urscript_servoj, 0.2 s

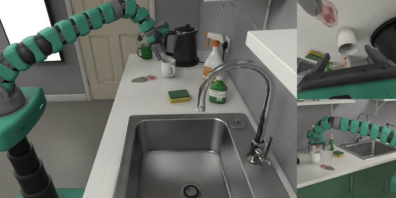R joints -21 25 -12 2 -16 28 58, 723 418 1042, 43 -11 -90, 24 97 -1, 110. Torso joints 374. Camera 734 -831 1514, -7 85 -52, 100 5 -6
servoj([-0.3686, 0.4280, -0.2063, 0.0334, -0.2822, 0.4877, 1.0176])
rq_move(0)
set_torso([0.374])

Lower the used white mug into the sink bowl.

servoj([-0.3662, 0.4296, -0.2083, 0.0383, -0.2968, 0.4764, 1.0297])
